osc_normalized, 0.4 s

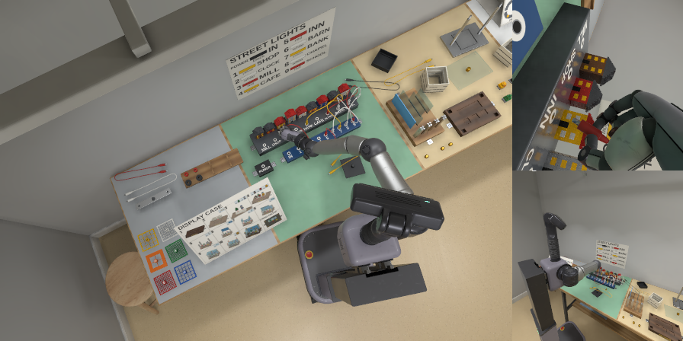R 625 152 86, 82 -5 -57, 22 95 23, 1, tips 15 28 90, 16 46 91, 6 38 53, -9 36 46. Base. Camera -15 272 1687, 28 3 -96, -20 -98 -9

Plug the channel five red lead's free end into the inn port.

[-0.024, -0.009, -0.079, -0.064, -0.103, -0.030, 0.99, 0.000, 0.000, 0.000, 0.000, 0.000, 0.000, 0.000, 0.000, 0.000, 0.000, 0.000, 0.000, 0.000, 0.000, 0.000]
